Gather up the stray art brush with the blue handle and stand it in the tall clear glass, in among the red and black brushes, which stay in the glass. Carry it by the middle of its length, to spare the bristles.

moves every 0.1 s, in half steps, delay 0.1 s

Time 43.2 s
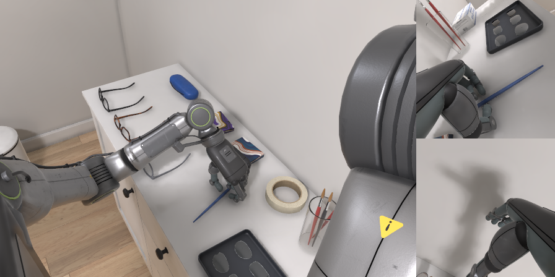C542 R572509355512599510583484553114t518487647i525624648m505625649r485625645l467623622e536529288 L515695408500600501426500568011t521465628i521424629m508448588r488452578l474454571e427674402

hold
hold
Li499498501
hold
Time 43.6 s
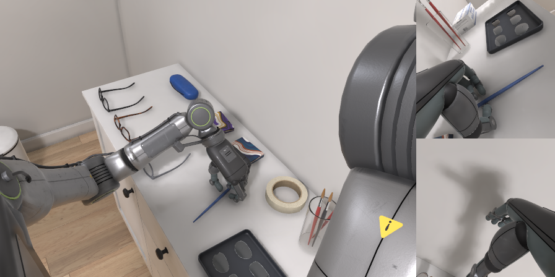C542 R572509356512599510583484553114t518487647i525624648m505625649r485625645l467623622e536529288 L515695408500600500426500568012t521465628i521424629m508448588r488452578l474454571e427674402

Li499498502
hold
hold
L499502498t500498500i500501501
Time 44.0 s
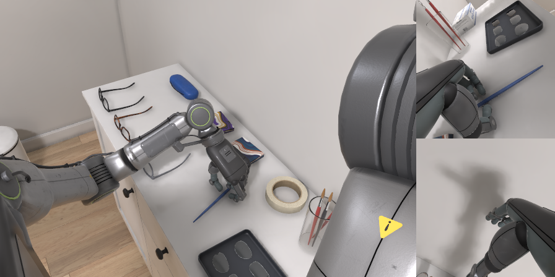C542 R572509355512599510583484553114t518487647i525624648m505625649r485625645l467623622e536529288 L515695408500600501426500568012t521466628i521423629m508448588r488452578l474454571e427674402

Lt500495500i501505500
hold
Li500505500
L499500498i500504501
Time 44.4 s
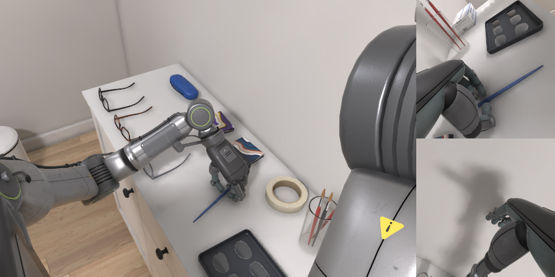C542 R572509355512599510583484553114t518487647i525624648m505625649r485625645l467623622e536529287 L515695408500600501426500568005t521461628i522428629m508448588r488452578l474454571e427674402

Lt500499500i500504501
Lt500498500i500504501
Lt500496500i501504501
Lt500496500i501504501
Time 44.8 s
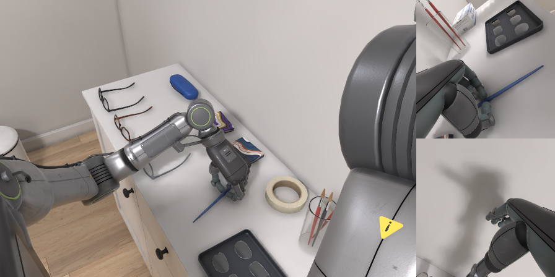C542 R572509355512599510583484553114t518487647i525624648m505625649r485625645l467623622e536529288 L515695408500600501426500568001t521460628i522432629m508448588r488452578l474454571e427674402

Lt500496500i501505500
Lt500500499i499500500
Lt500498498i500502498m500500499r500500499l501500499
Lt500497498i500502498m500500496r500500496l501499497
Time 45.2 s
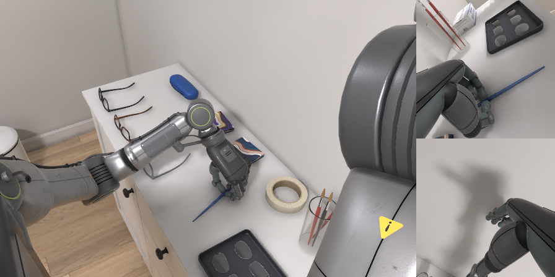C542 R572509355512599510583484553114t518487647i525624648m505625649r485625645l467623622e536529288 L515695408500600501426500568000t521458628i522435629m508448588r488452578l474454571e427674402

hold
Li500503500m500500496r500500496l501500497
Lt501496498i501503499m500500496r500500497l500500497
Lm500500496r500500497
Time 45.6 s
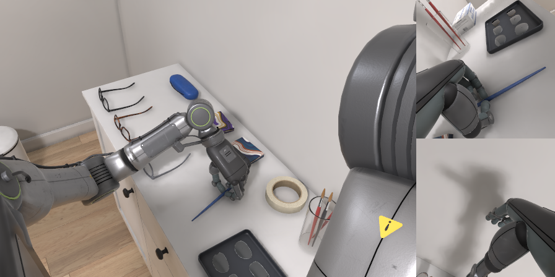C542 R572509355512599510583484553114t518487647i525624648m505625649r485625645l467623622e536529288 L515695408500600501426500568000t520457627i522435629m508448583r488452574l475453567e427674402

Li501504499m500500496r500499497l500499497
Lm500500496r500499497l501499497
L498496497
L498490497m500500497r500499497l500499497
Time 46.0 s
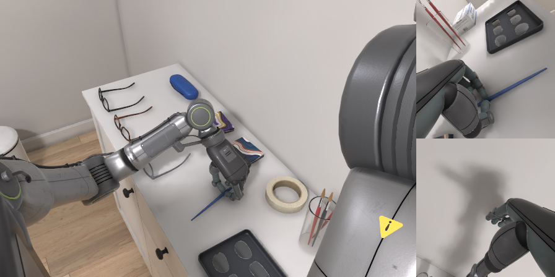C542 R572509355512599510583484553114t518487647i525624648m505625649r485625645l467623622e536529288 L515695408500600501426500568000t521457627i523436629m508448578r489451570l475452563e427674402

L498482497
L500472497
L500462497t500495499i500504498m500499500r499498499
L500454497
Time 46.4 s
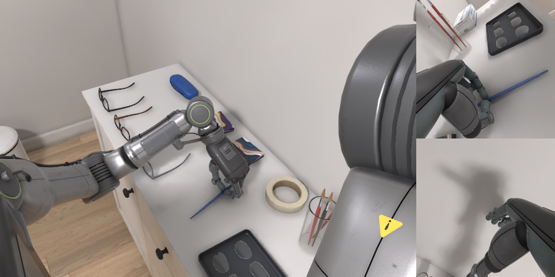C542 R572509356512599510583484553114t518487647i525624648m505625649r485625645l467623622e536529287 L515692408500600501426499568000t521457627i523436630m508448576r489451568l474451561e427673403

L499448498m500499499l500499500
L499450498
L499464498
hold
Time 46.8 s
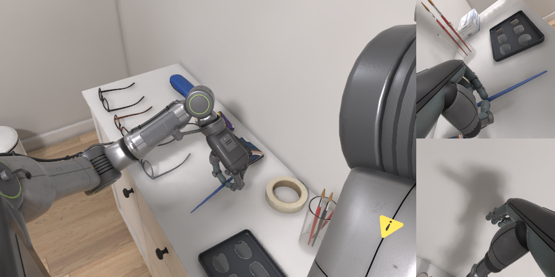C542 R572509355512599510583484553114t518487647i525624648m505625649r485625645l467623622e536529287 L515684408500600501426499568000t520456628i522436630m508447575r488449567l474450561e428669406

hold
hold
hold
hold
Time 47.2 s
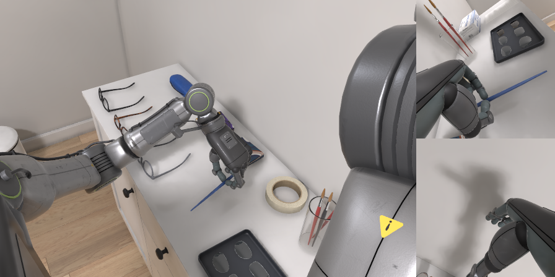C542 R572509355512599510583484553114t518487647i525624648m505625649r485625645l467623622e536529287 L515683408500600501426499568000t520456628i522436630m508447575r488449567l474450561e429668407

hold
L500496497
hold
hold
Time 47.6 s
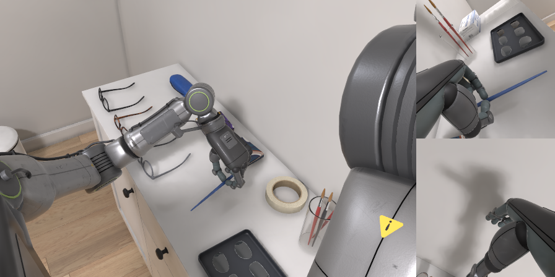C542 R572509355512599510583484553114t518487647i525624648m505625649r485625645l467623622e536529287 L515683408500600501426499568000t520456628i522436630m508447575r488449567l474450561e429668407

hold
L505486496500504493500
L511472494499512486500i501505497r500500499
L520456493501520477500
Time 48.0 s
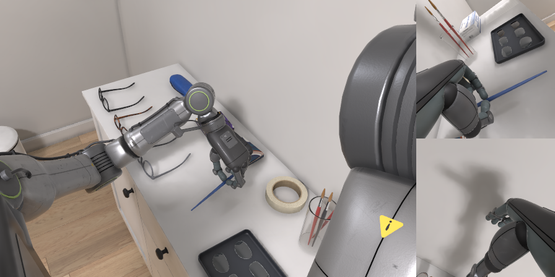C542 R572509355512599510583484553114t518487647i525624648m505625649r485625645l467623622e536529287 L516682408502600501427501568000t520456628i522436630m508447575r488449567l474450561e429668407

L524444489501526472500
L531438487501528467500
L531436485501530464500
L533436483500530463500
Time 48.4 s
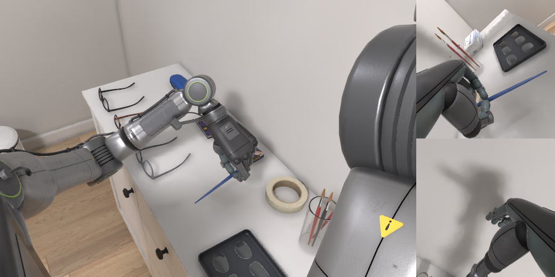C542 R572509355512599510583484553114t518487647i525624648m505625649r485625645l467623622e536529288 L521673407519598499440512579000t520456628i522436630m508447575r488449567l474450561e429664410

L534438482500530463500
L535440479500530463500
L535440479502530462500
L535440479502530462500
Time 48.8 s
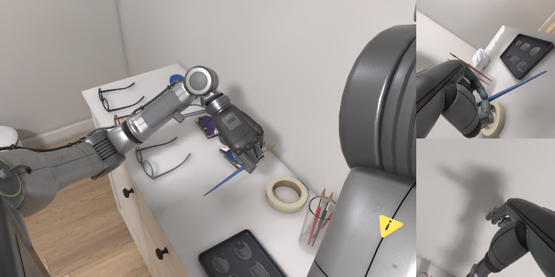C542 R572509355512599510583484553114t518487647i525624648m505625649r485625645l467623622e536529288 L528662404540592494459523588000t520456628i522436630m508447575r488449567l474450561e431661412

L535440479502528462500
L535442477500528460500
L534440475500528460500
L531442475500528460500
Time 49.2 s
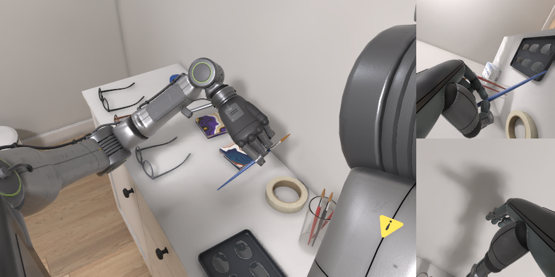C542 R572509355512599510583484553114t518487647i525624648m505625649r485625645l467623622e536529288 L535651400558580486482530594000t520456628i522436630m508447575r488449567l474450561e435658414

L531442475500526460500
L533444473502526459500
L533444473502524459500
L533444473502524459500t501497499i501505496
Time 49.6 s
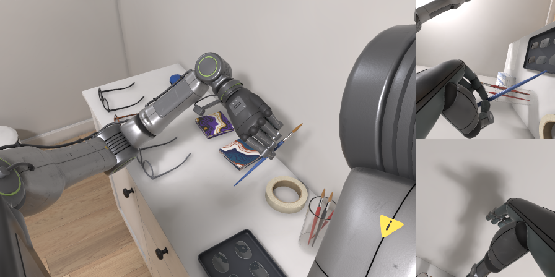C542 R572509355512599510583484553114t518487647i525624648m505625649r485625645l467623622e536529288 L541641395573564476505531595000t520456628i522436630m508447575r488449567l474450561e440657413

L530446473499524458500
L529446471499524458500
L530446470501524457500
L530448470501522457500
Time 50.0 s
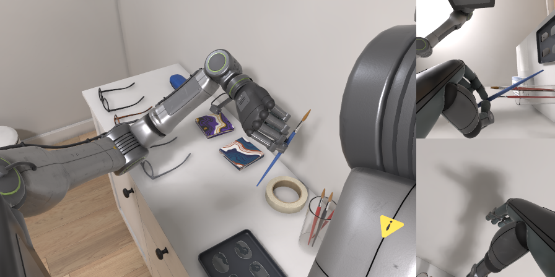C542 R572509355512599510583484553114t518487647i525624648m505625649r485625645l467623622e536529288 L547631391582544464526527593000t521456628i522436630m508447575r488449567l474450561e447656412

L531450467501522457500
L528454467499522458500
L528456464498522457500
L530460463498520457500
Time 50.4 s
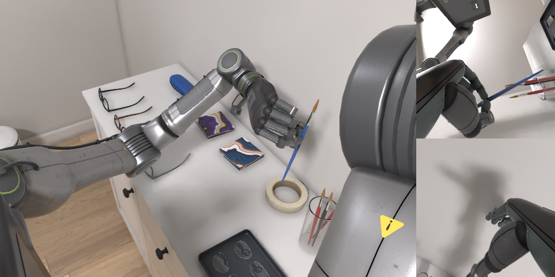C542 R572509355512599510583484553114t518487647i525624648m505625649r485625645l467623622e536529288 L553622385585522452544518588000t521456628i522436630m508447575r488449567l474450561e455655410

L530466460498518457500
L532476456496518458500
L532492452496516461500
L529508451495514466500
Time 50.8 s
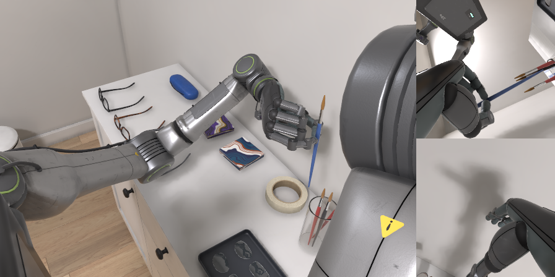C542 R572509355512599510583484553114t518487647i525624648m505625649r485625645l467623622e536529288 L558616378582499442558507582000t521456628i522436630m508447575r488449567l474450561e464655405

L524520455495510474500
L515516469497506485500
hold
L501500494
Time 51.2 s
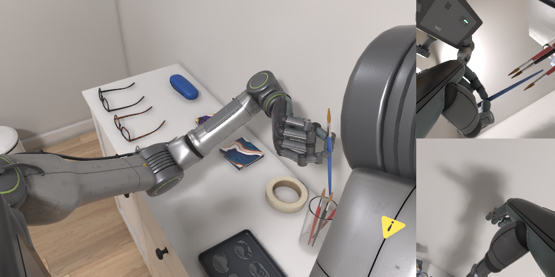C542 R572509355512599510583484553114t518487647i525624648m505625649r485625645l467623622e536529288 L562618371577486438563500578000t521456628i522436630m508447575r488449567l474450561e470659398

hold
hold
L500508497502500503500
L500516497505502506500
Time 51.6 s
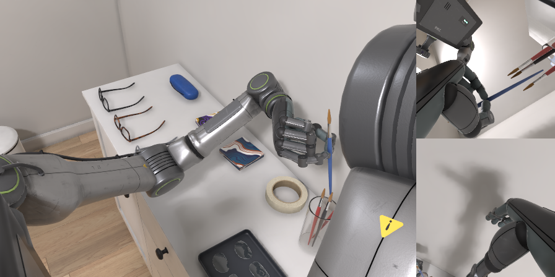C542 R572509355512599510583484553114t518487647i525624648m505625649r485625645l467623622e536529288 L562618371577486438563500578000t521456628i522436630m508447575r488449567l474450561e470659397

L502524499507502510500
L501526502509502513500
L502534503511500514500
L501544502511500514500
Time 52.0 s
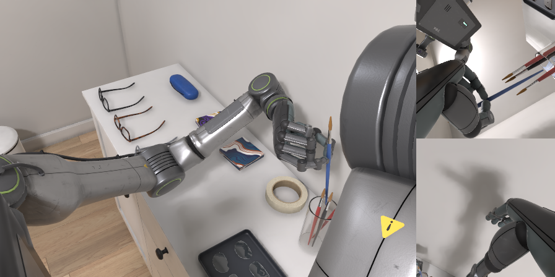C542 R572509355512599510583484553114t518487647i525624648m505625649r485625645l467623622e536529288 L562623371577493437563501577000t521456628i522436630m508447575r488449567l474450561e471659397

L502560499
L502570496
L502576496
L502572496
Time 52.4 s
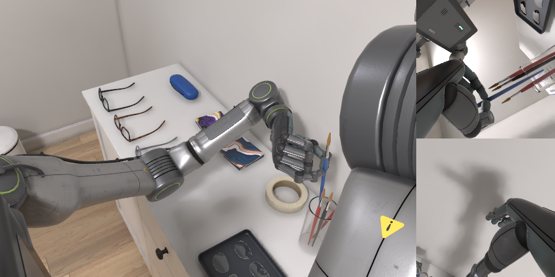C542 R572509355512599510583484553114t518487647i525624648m505625649r485625645l467623622e536529288 L563634372577499437563501577000t521456628i522436630m508447575r488449567l474450561e470661396

L499566496
L499558496
L499550496
L499542496
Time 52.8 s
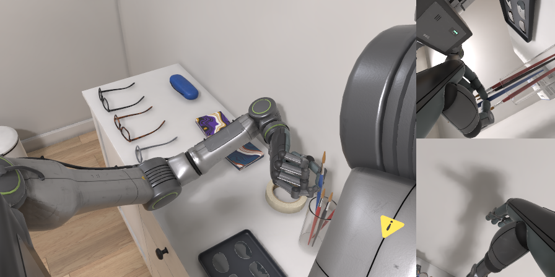C542 R572509355512599510583484553114t518487647i525624648m505625649r485625645l467623622e536529288 L563646372577499437563501577000t521456628i522436630m508447575r488449567l474450561e469666392

L499530496
L500522497
L500512497
hold
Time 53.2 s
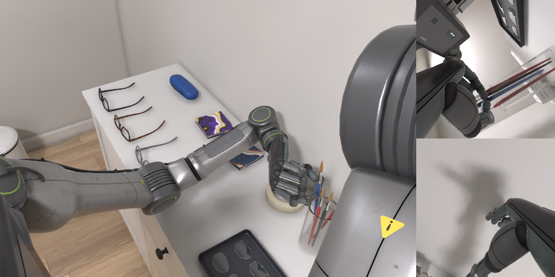C542 R572509355512599510583484553114t518487647i525624648m505625649r485625645l467623622e536529288 L563651372577499437563501577000t521456628i522436630m508447575r488449567l474450561e468668390

hold
hold
Lt500497499i501504497
Lt500499500i500501499
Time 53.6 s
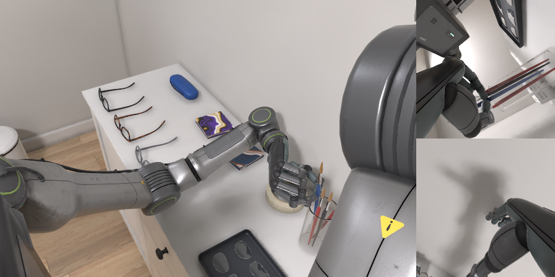C542 R572509355512599510583484553114t518487647i525624648m505625649r485625645l467623622e536529288 L563652371577500437563501577000t521456628i522436630m508447575r488449567l474450561e468668390

Lt500501500i500499500
hold
Lt500501500i500499500
Lt500502500i500499500
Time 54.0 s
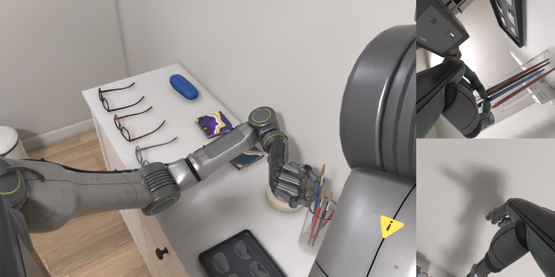C542 R572509355512599510583484553114t518487647i525624648m505625649r485625645l467623622e536529288 L563652372577500437563501577000t521457628i522435630m508447575r488449567l474450561e468668390

Lt500503500i499496500m500501502r500501502l500501501
Lt500504500i499494500m500501507r500502505l500500503
Lt500502500r500501504l501502506
Lm500500507r500502508l501501503
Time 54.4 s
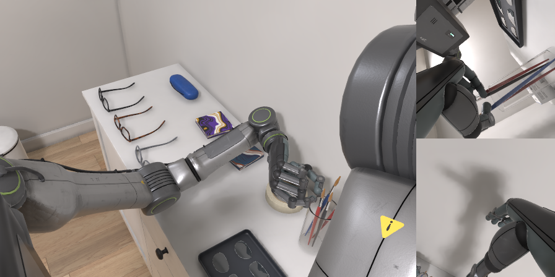C542 R572509355512599510583484553114t518487647i525624648m505625649r485625645l467623622e536529288 L563652372577500437563501577004t521461628i521430630m508448579r488451570l474451563e468668390

L497498500t500499500m500500506r500501506l501502506
L492498503m499500506r500501506
L484498509m499500503l501502503
L471496519m500500502l500500502
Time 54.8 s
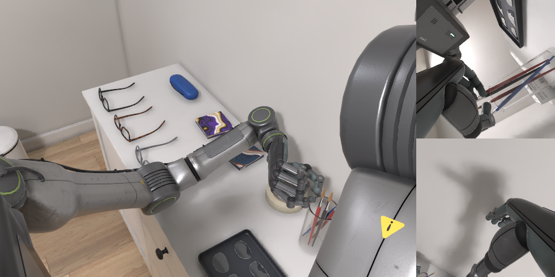C542 R572509355512599510583484553114t518487647i525624648m505625649r485625645l467623622e536529288 L563652372577500437563501577004t521460628i521428630m507448587r488452578l475453569e468668390

L459492528t500502500i500498500m500500501l500500501
L445482540t500505500i500495500
L436470547t499509502i499492500
L434452551t499510501i499491500
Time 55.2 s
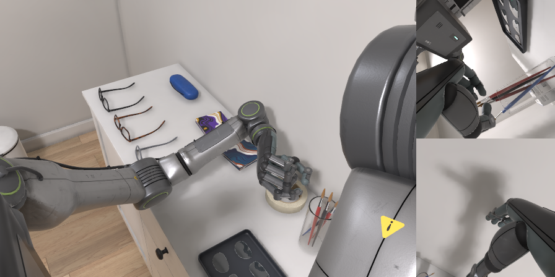C542 R572509355512599510583484553114t518487647i525624648m505625649r485625645l467623622e536529288 L556650378578500437563501578009t521463628i521425630m507448588r488452578l474453570e463668394

L436440547
L448434538t500503499
L463438525
L479456513t500500499
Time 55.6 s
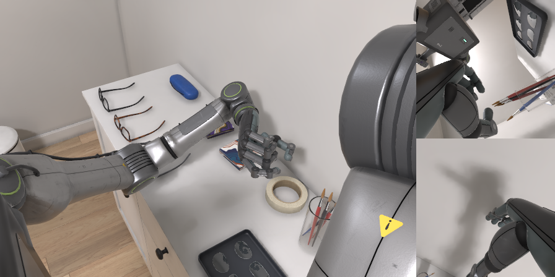C542 R572509355512599510583484553114t518487647i525624648m505625649r485625645l467623622e536529288 L545641386578500437563501578021t520471629i520417630m507448588r488452578l474453570e454664403

hold
hold
hold
hold
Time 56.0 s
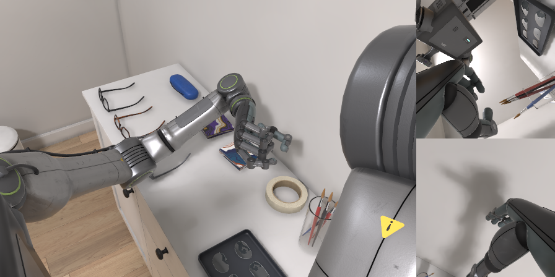C542 R572509355512599510583484553114t518487647i525624648m505625649r485625645l467623622e536529287 L544637388577500437563501577021t520471628i520417630m507448588r488452578l474453570e452662406

hold
hold
hold
hold
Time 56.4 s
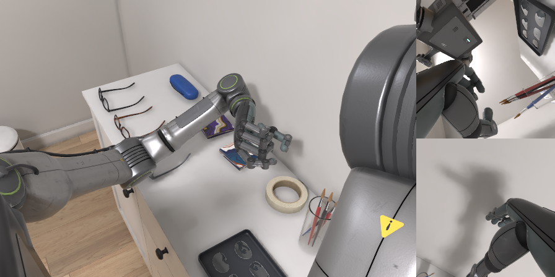C542 R572509355512599510583484553114t518487647i525624648m505625649r485625645l467623622e536529288 L544637388577500437563501577021t520471628i520417630m507448588r488452578l474453570e452662406

hold
hold
hold
hold
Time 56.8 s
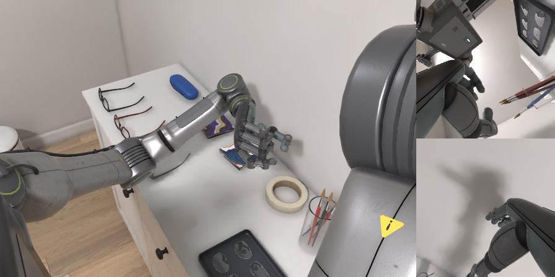C542 R572509355512599510583484553114t518487647i525624648m505625649r485625645l467623622e536529288 L544637388577500437563501577021t520471628i520417630m507448588r488452578l474453570e452662406

hold
hold
hold
hold
